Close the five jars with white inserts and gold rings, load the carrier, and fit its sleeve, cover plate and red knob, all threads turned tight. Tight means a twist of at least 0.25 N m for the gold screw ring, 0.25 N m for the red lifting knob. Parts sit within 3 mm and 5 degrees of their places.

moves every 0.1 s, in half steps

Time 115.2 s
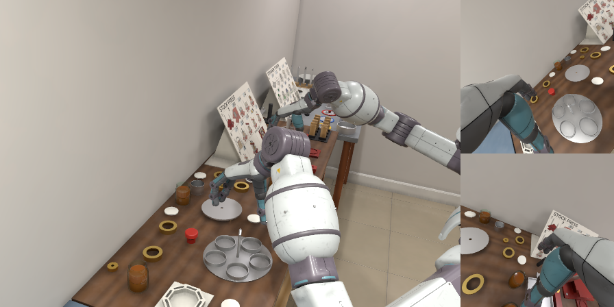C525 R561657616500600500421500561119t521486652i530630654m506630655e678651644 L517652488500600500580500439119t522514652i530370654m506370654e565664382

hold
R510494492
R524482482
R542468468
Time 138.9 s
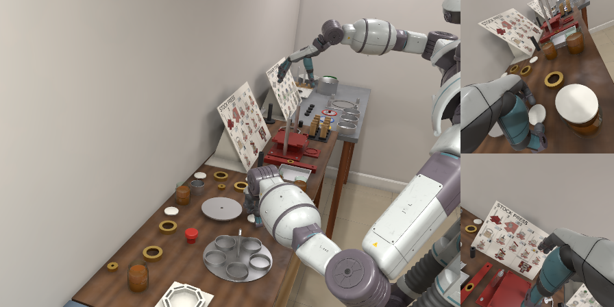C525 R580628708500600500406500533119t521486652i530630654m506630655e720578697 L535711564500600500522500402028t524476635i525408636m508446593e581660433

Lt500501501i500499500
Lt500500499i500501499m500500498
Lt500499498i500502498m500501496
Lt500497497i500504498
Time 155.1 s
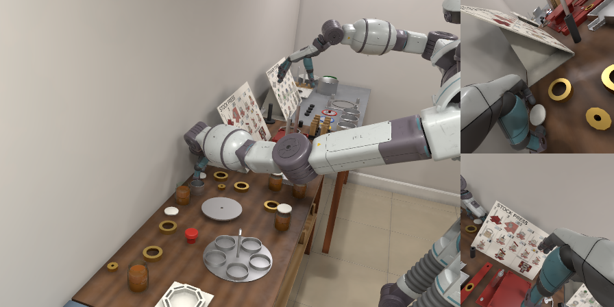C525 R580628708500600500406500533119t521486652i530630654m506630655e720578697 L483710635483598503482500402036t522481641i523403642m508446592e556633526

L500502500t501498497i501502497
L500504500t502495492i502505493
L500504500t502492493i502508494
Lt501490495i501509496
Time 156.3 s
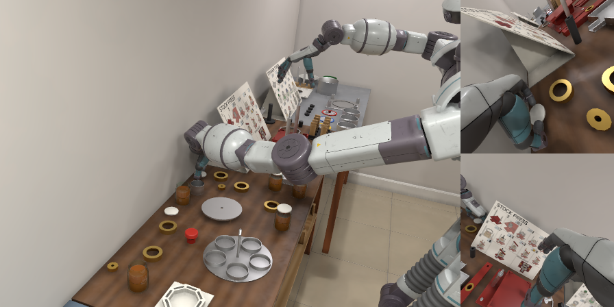C525 R580628708500600500406500533119t521486652i530630654m506630655e720578697 L483709635483598503482500402024t525473634i525411635m508446586e556633525

L504416477t500494498m500500496
L511406457
L514416426m500500497e464500385
L517436403e470504372
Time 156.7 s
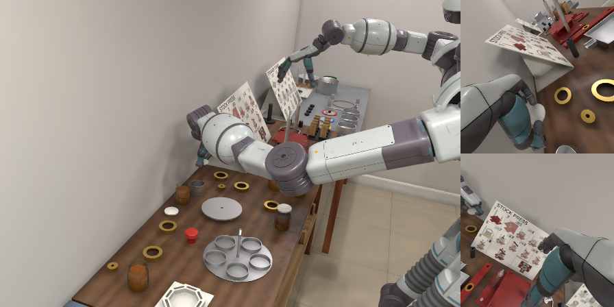C525 R580628708500600500406500533119t521486652i530630654m506630655e720578697 L486689624482598503482500402024t524473634i525411635m508446581e549632507

L510456387m500499498e480506369
L498464385
L471466390m500498498
L448470398
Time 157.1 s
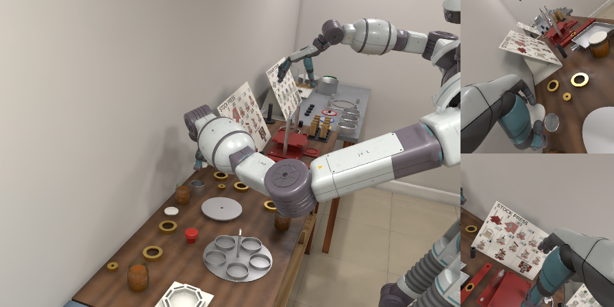C525 R580628708500600500406500533119t521486652i530630654m506630655e720578697 L483681601482598504482500402025t524473634i525411635m508444579e547632483

L429470409
L422474422
L441488448
L467504473e494488497
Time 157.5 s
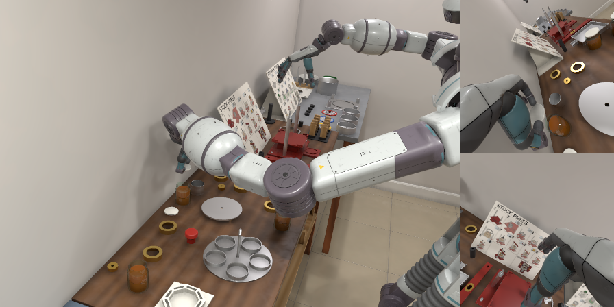C525 R580628708500600500406500533119t521486652i530630654m506630655e720578697 L470678587483599504482501402025t524473634i525411635m508444578e545628477

L486510487
L490506490
hold
hold
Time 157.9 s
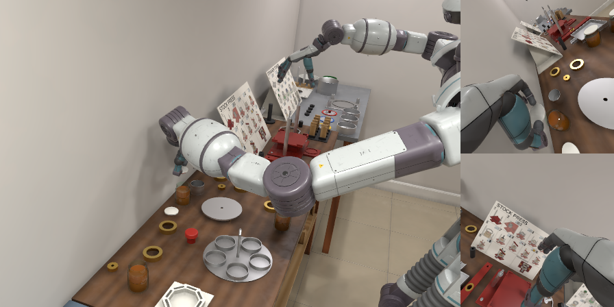C525 R580628708500600500406500533119t521486652i530630654m506630655e720578697 L469679585483599503482500402025t524473634i525411635m508444578e544628476

hold
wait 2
L506516499
L510532497
L511550496
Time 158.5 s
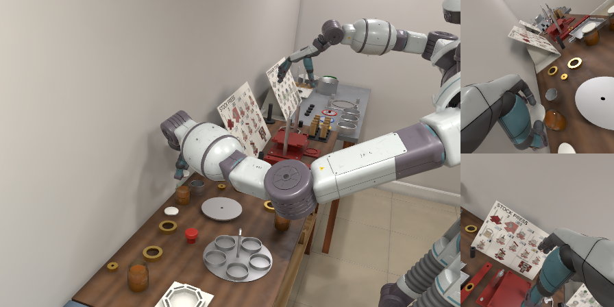C525 R580628708500600500406500533119t521486652i530630654m506630655e720578697 L470683585483599503482500402025t524473634i525411635m508444578e545629476

L505552497499500503500
L503550498
L503538501
L501518502
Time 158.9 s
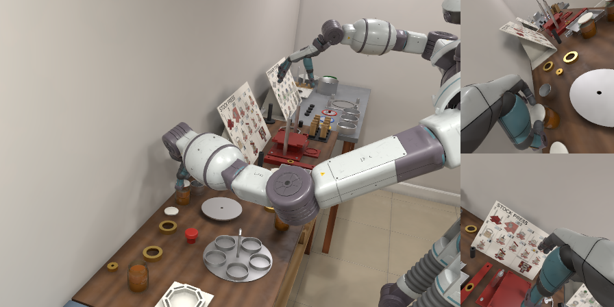C525 R580628708500600500406500533119t521486652i530630654m506630655e720579697 L471692585482598503482499402025t524473634i525411635m508444578e547634476

hold
hold
hold
hold
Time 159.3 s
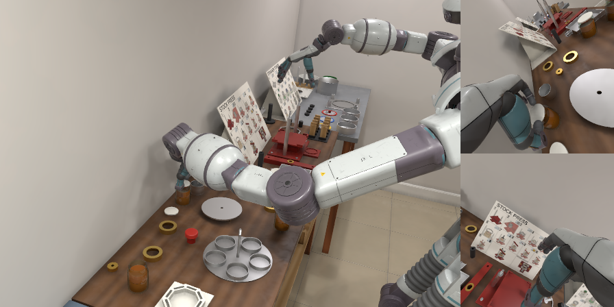C525 R580628708500600500406500533119t521486652i530630654m506630655e720578697 L471692585482598503482499402025t524473634i525411635m508444578e547634476

L500504500t500496499i500505498
Lt500499500i500502500
L501482497t500501500i500499500
L503454494501498497500
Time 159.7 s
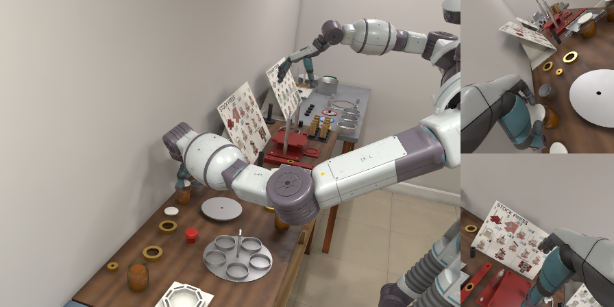C525 R580628708500600500406500533119t521486652i530630654m506630655e720579697 L471690585482598503482499402026t524473633i525411636m508444578e547634476

L517434472500488496500t500502500e494478448
L528438448499474489500t500504502i499496501m500501506e500482418
L510460428500458484500t496507508i498493507m500501507e506490416
L481492424502448478500t498506507m500500507e509498438
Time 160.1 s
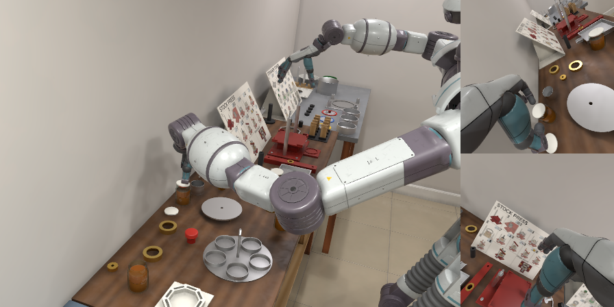C525 R580628708500600500406500533119t521486652i530630654m506630655e720578697 L475680576488599500499500400031t524477636i524407638m508445583e547631463

L448528444503454480500t497503505m500500507
L433564471503466485500m500500507
L448592492502480492500m500501506
L470598499501490497500t501500500
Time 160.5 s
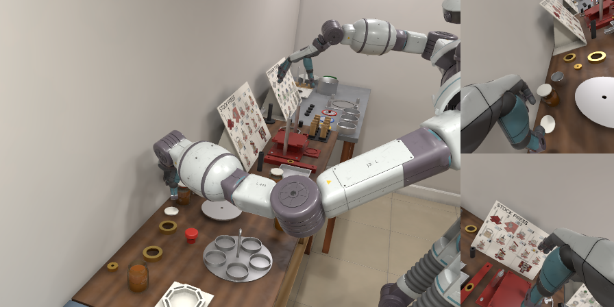C525 R580629708500600500406500534119t521486652i530630654m506630655e720578697 L463694568501600501526500403036t521480641i523403642m508445592e549633464

L490582499498496501500t502500500
L499554498
L500530500
L501520502
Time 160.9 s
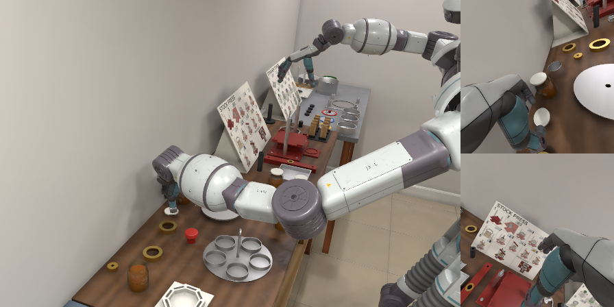C525 R580628708500600500406500533119t521486652i530630654m506630655e720578697 L463704567500600500527500404036t522480641i523403642m508446592e550638468

hold
hold
L500500500
hold
hold
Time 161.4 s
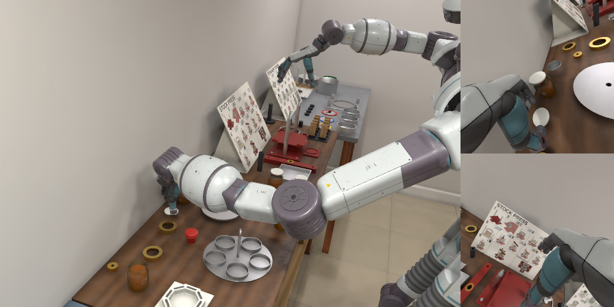C525 R580628708500600500406500533119t521486652i530630654m506630655e720578697 L463705567500600500527500404036t522480641i523403642m508446592e551638468

L500504500
L497508504
L497510504
L499510503
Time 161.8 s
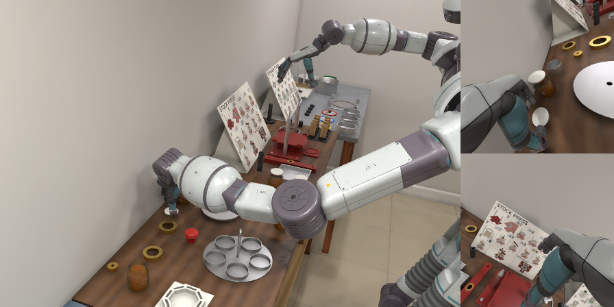C525 R580628708500600500406500533119t521486652i530630654m506630655e720578697 L463706568500600500527500404036t522480641i523403642m508446592e551639469

L500510500
L500512500
L500512500
L500512500
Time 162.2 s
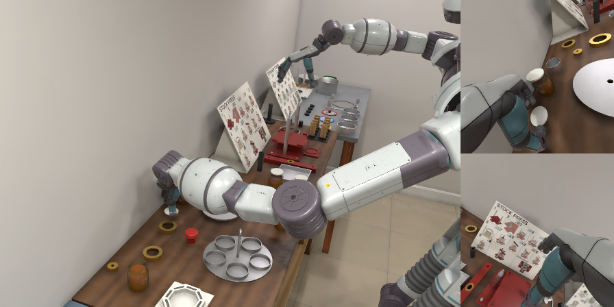C525 R580628708500600500406500533119t521486652i530630654m506630655e720578697 L462708568500600500527500404036t522480641i523403642m508446592e551639470

L500512500
L500510500
L500510500
L500510500
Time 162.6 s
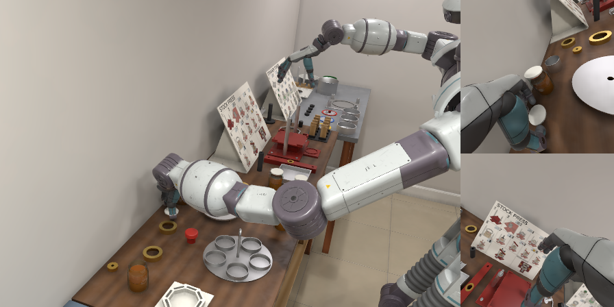C525 R580628708500600500406500533119t521486652i530630654m506630655e720578697 L462710568500600500527500404036t523480641i523403642m508446592e552640471

L500500500
hold
Lt501500500
hold
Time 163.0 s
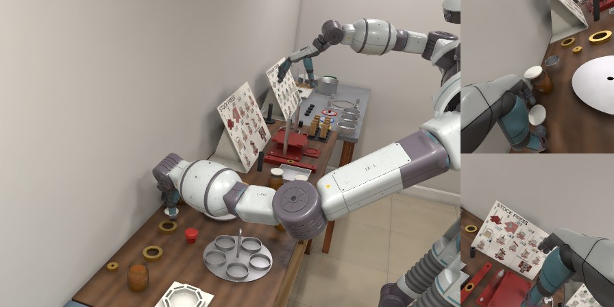C525 R580628708500600500406500533119t521486652i530630654m506630655e720578697 L462710568500600500527500404036t523481641i523403642m508446592e551640470

hold
hold
L500502500t501497494i501503494
L500504500t501493492i502507493
Lt501491493i502509494
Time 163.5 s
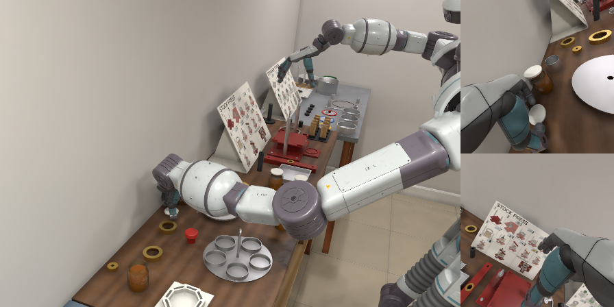C525 R580628708500600500406500533119t521486652i530630654m506630655e720578697 L462711568500600500527500404031t524477636i524407637m508446592e552640471

Lt500490497i501509498
Lt500500499i500501499
Lt500499499i500502498m500500497
L500502500t501497498i501504497m500501496
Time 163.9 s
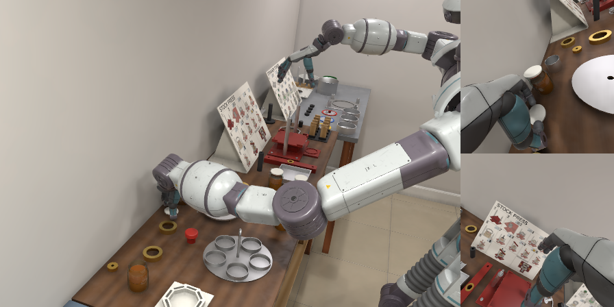C525 R580628708500600500406500533119t521486652i530630654m506630655e720578697 L462711568500600500527500404025t524473633i525411635m508446591e552640471

hold
Lt500494499i501506499m500500496
L501496497m500500496
L501480486m500500496
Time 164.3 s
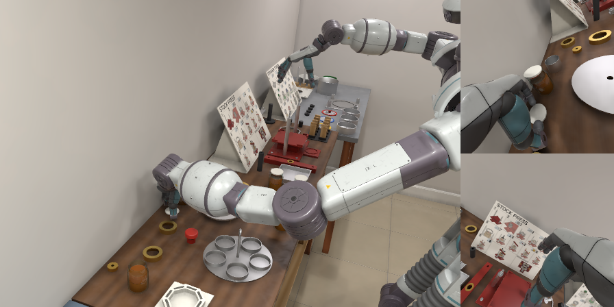C525 R580628708500600500406500533119t521486652i530630654m506630655e720578697 L463710567500600500527500404024t524473634i525411635m508446586e552640470

L504462466m500500496
L507454430
L514458396m500500496
L517464378
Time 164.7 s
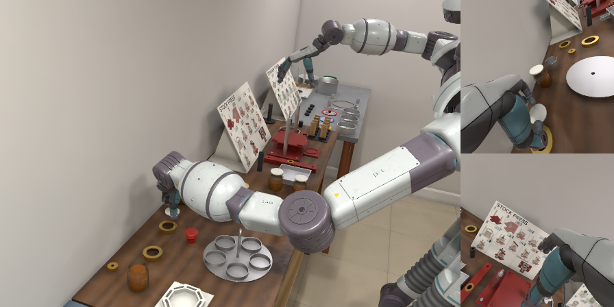C525 R580628708500600500406500533119t521486652i530630654m506630655e720578697 L464702555499600499527500404024t524473634i525412635m508446582e553639456

L515464375m500499497e523482389
L509464376e525476397
L505464376e526474406
L497462378e523472418
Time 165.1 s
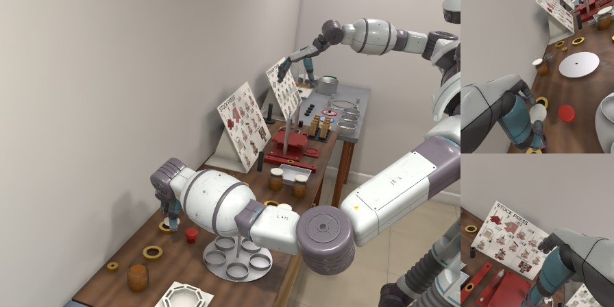C525 R580628708500600500406500533119t521486652i530630654m506630655e720578697 L467695529499600500527500404024t524473634i525412635m508445579e559635434

L488462379e521470431
L477460380e516468446
L466460381e511468457
L457462385e502470471
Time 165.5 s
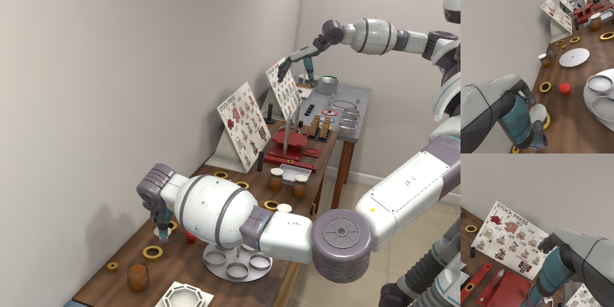C525 R580628708500600500406500533119t521486652i530630654m506630655e720578697 L462686501499600500527500404024t524473634i525412635m508445579e563628422

L450462388e493470483
L445462393e488470495
L449466400e485470502
L462482427500500500500
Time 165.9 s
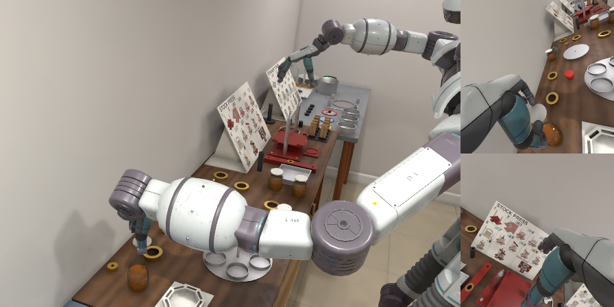C525 R580628708500600500406500534119t521486652i530630654m506630655e720578697 L451678479500600500527500404024t524473634i525412635m508445579e561622420

L478498457
L489508481
L493504488
hold
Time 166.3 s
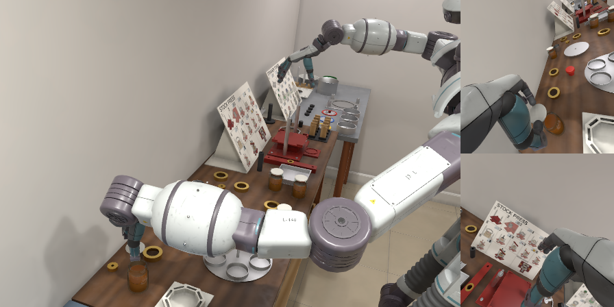C525 R580628708500600500406500533119t521486652i530630654m506630655e720578697 L449679475500600500527500404024t524473634i525412635m508445579e560621421

hold
hold
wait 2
L501516502499500498500
L506534503
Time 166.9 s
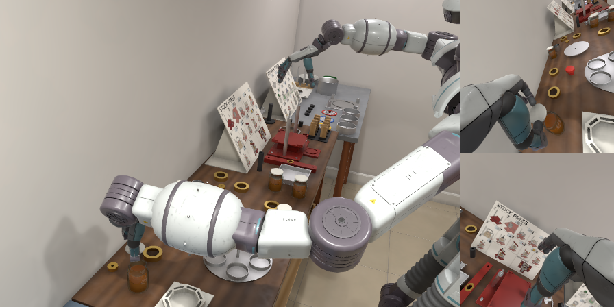C525 R580628708500600500406500533119t521486652i530630654m506630655e720578697 L449680475500600500527500404024t524473634i525412635m508445579e560621421

L506552503501500497500
L504558503
L501552502
L502538499
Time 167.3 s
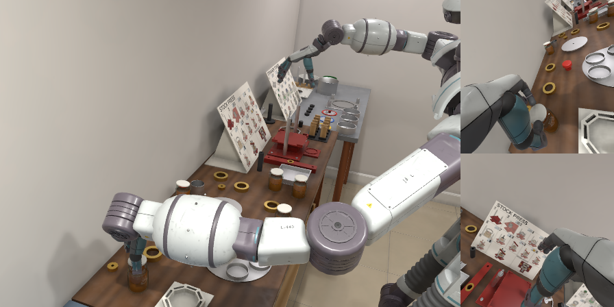C525 R580628708500600500406500533119t521486652i530630654m506630655e720578697 L450691475502600500527500404024t524473634i525412635m508445579e560626424

L501518502
hold
L500500500
Lt501494498m500499499
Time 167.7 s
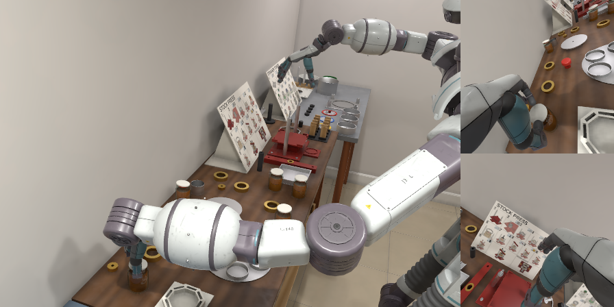C525 R580628708500600500406500533119t521486652i530630654m506630655e720578697 L450693476501600500527500404024t524473634i525412635m508445579e560627424

Lt501495499i501505499
L500502500t500498500i500502500m501500500
L500502500t500501500i500499500m500501501
L500484500
L500464500t500502500i500498500
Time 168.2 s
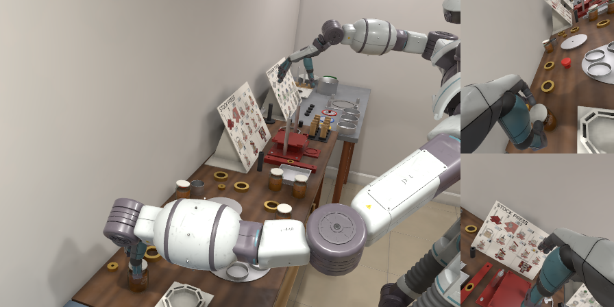C525 R580628708500600500406500533119t521486652i530630654m506630655e720578697 L450693476502600500527500404025t524473634i525411635m509445579e560627424

L500450500t500502500i500498500m500500501
L503456501499500503500t500505503i499495503m500501507e503480480
L502474499t498506506i498493507m500500507
Lt497504505m500500508
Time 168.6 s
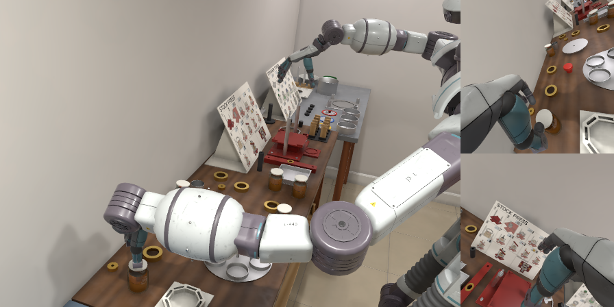C525 R580628708500600500406500533119t521486652i530630654m506630655e720578697 L450684475500600500527500404032t524478637i524406639m509446585e561623421

Lt498502504m500500507
L498500501t499501502m500500506
hold
hold
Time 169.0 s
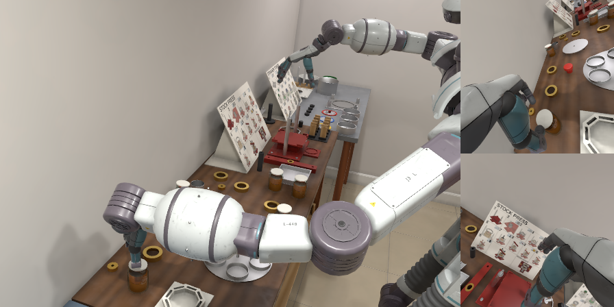C525 R580628708500600500406500533119t521486652i530630654m506630655e720578697 L450684476500600500527500404036t522480641i523403642m509446592e561623421

Lt501501501i500499501m500500501
Lt501507507i501491508m499499514
Lt503518511i504479512m498482542
Lt498526510i508473509m499455556
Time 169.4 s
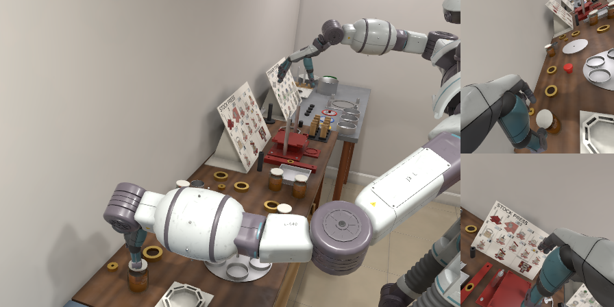C525 R580628708500600500406500533119t521486652i530630654m506630655e720578697 L450684476500600500527500404043t523485645i523397648m508446601e561623421

Lt499524505i508482504m501429545
Lt502516501i507493501m502447521
Lt500507499i504496500m502468503
Lt499503499i502497499m501487499
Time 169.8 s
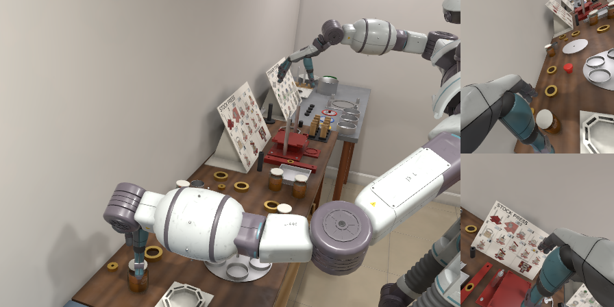C525 R580628708500600500406500533119t521486652i530630654m506630655e720578697 L450684476500600500527500404117t524513652i533373655m509377655e561623421

hold
hold
hold
hold
L504488520500488500500t500493501i500500499m500503500
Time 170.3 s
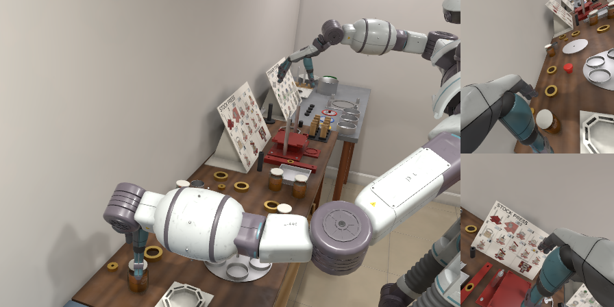C525 R580628708500600500406500533119t521486652i530630654m506630655e720578697 L450684476500600500527500404119t522514652i533374655m509370654e561623421

L507476546500474500500t500489501i500504499m500506500
L514478575498458501500t500487501i500506499m500509500
L519490597500446500500t500488500i500507499m500511500
L522512609500442500500t500489500i500508499m500511500
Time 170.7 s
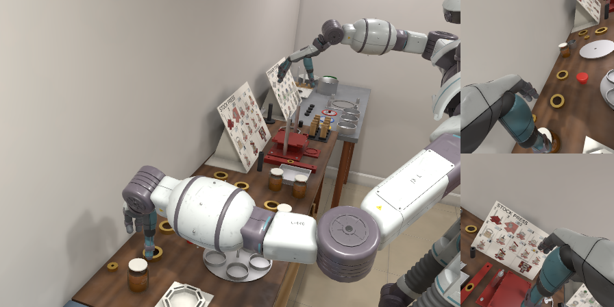C525 R580628708500600500406500533119t521486652i530630654m506630655e720578697 L452680486500600499547499412102t522502653i533381655m509377654e564624417

L520532606501442502500t500489500i500509500m500511500
L515564585501454502500i500510500m500511500e503530519
L511588560501468502500t500494500i500506500m500510500e503538526
L506584531501482502500i500505500m500505500e505536522
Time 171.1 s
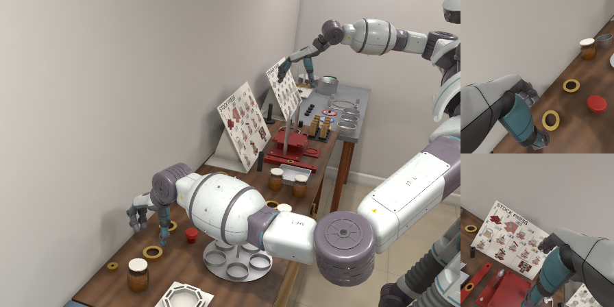C525 R580628708500600500406500533119t521486652i530630654m506630655e720578697 L456691507501600500577499436076t522489653i533393655m509393654e564629420

L504564511t500499500i500501500m501500500e506528515
L500538500t500495500i500503500m500501500e504514507
L500522500t500499500m500502500
L503514501t500498500m500502500
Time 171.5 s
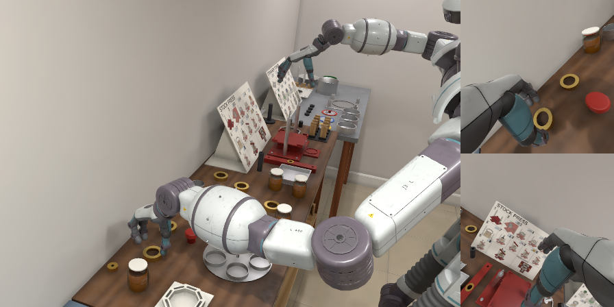C525 R580628708500600500406500533119t521486652i530630654m506630655e720578697 L456701509500600500579500439070t522486653i533396654m509395654e565633422

Lt500502500
Lm500501500
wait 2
L498502501
L499506503
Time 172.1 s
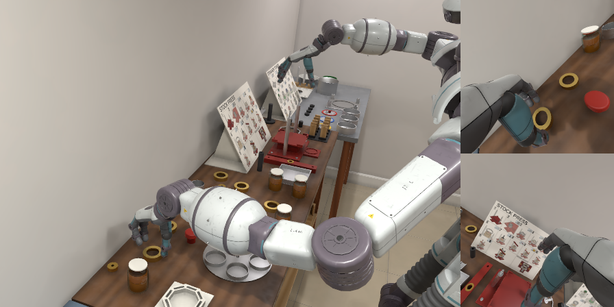C525 R580628708500600500406500533119t521486652i530630654m506630655e720578697 L456702509500600500579500439070t522487653i533396654m509397654e565634423

L499510503
L499512503
L500510500
L500510500
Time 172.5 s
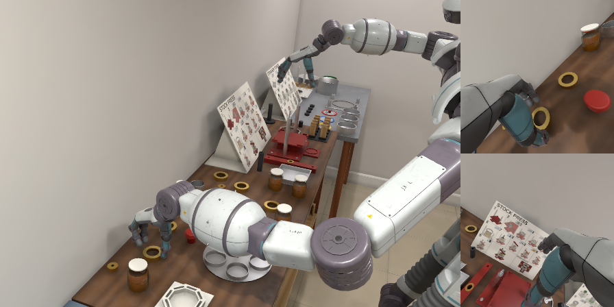C525 R580628708500600500406500533119t521486652i530630654m506630655e720578697 L456704510500600500579500439070t522487653i533396654m509397654e565635423

L499510498
L500510500
L500510500
L500512500
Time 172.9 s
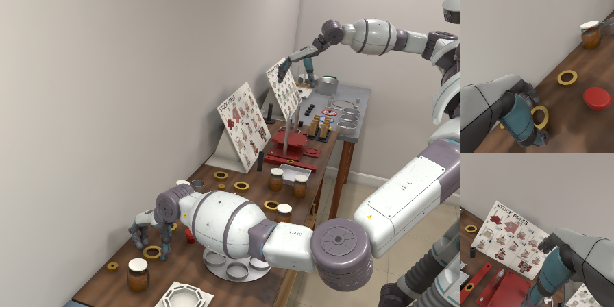C525 R580628708500600500406500533119t521486652i530630654m506630655e720578697 L456706510500600500579500439070t522487653i533396654m509397654e565635424

L500512500
L500510500
L500510500500498500500
L500512500
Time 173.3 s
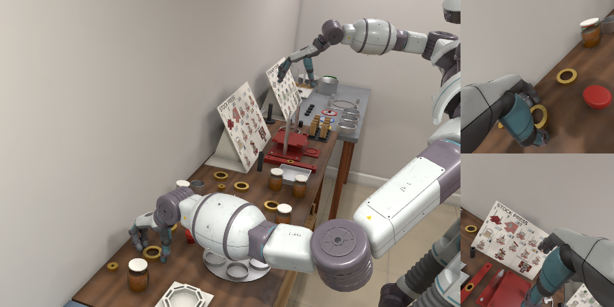C525 R580628708500600500406500533119t521486652i530630654m506630655e720578697 L456708510500600500579500439070t522487653i533396654m509397654e566636425

L500500500500500500500i501500500
hold
hold
L499500498
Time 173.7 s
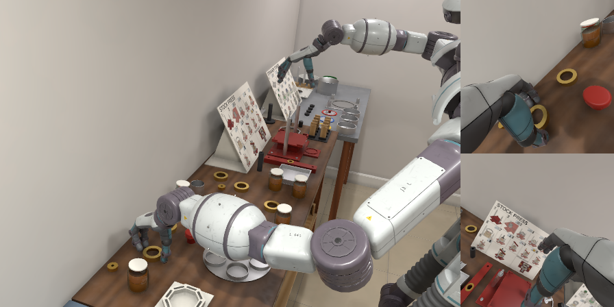C525 R580628708500600500406500533119t521486652i530630654m506630655e720578697 L456708510500600500579501439070t522487653i534397654m509397654e566636424

hold
Lm500499500
Lt500498500i500502500m500501500
Lt500494500i500506500m500505500
Lt500491500i500509500m500509500
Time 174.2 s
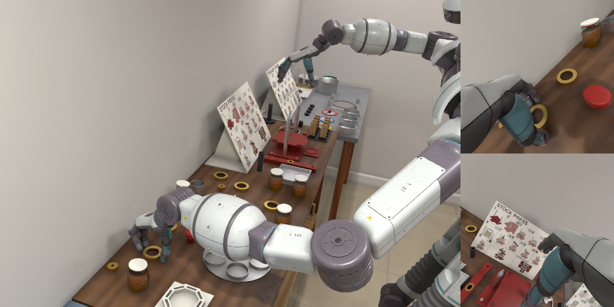C525 R580628708500600500406500533119t521486652i530630654m506630655e720578697 L456708509500600500579500439067t522486653i534399654m509398654e566636424

Lt500489500i500511500m500511500
Lt500489500i500511500m500511500
Lt500496500i500505500m500501500
Li499501500m500501500
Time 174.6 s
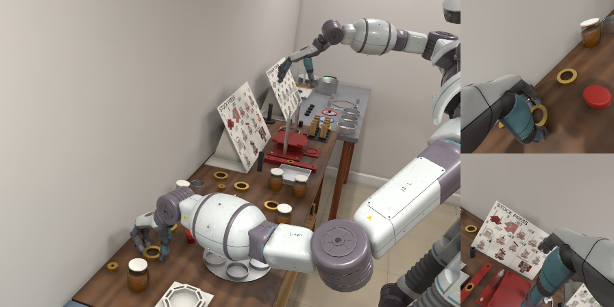C525 R580628708500600500406500533119t521486652i530630654m506630655e720578697 L456707510500600500579500439052t522480653i534408655m509407655e566636424

Lt501486498i499505499m500505498
Lt502477496i498510498m499511497
Lt502475495i499512498m499512497
L500496500t502474494i499514497m500514496
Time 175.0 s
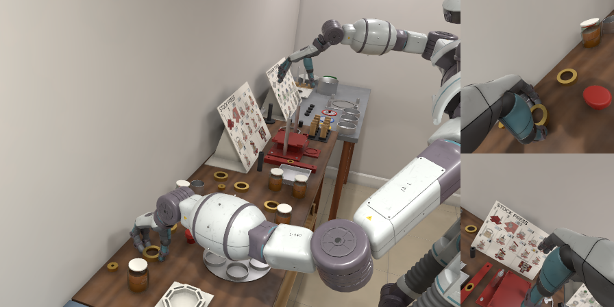C525 R580628708500600500406500533119t521486652i530630654m506630655e720578697 L456708510500600500579500439050t522478653i534408655m509407654e566636424

L501470497500498500500
L500438491500494500500i498514497
L494408469500478500500t501474495
L494400444499460498500
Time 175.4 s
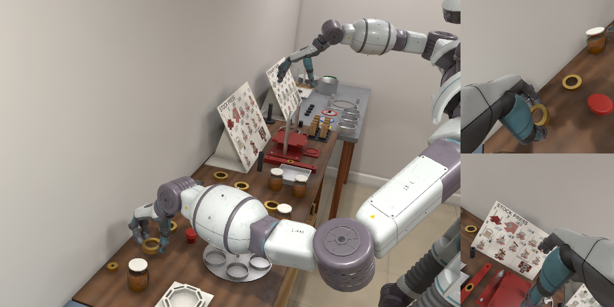C525 R580628708500600500406500533119t521486652i530630654m506630655e720578697 L456697507500600500583500445049t522478653i534408654m509407654e566632420

L490406416499442498500
L488418399500430500500
L486432389500422500500e514470460
L486442391497422499500e508474473
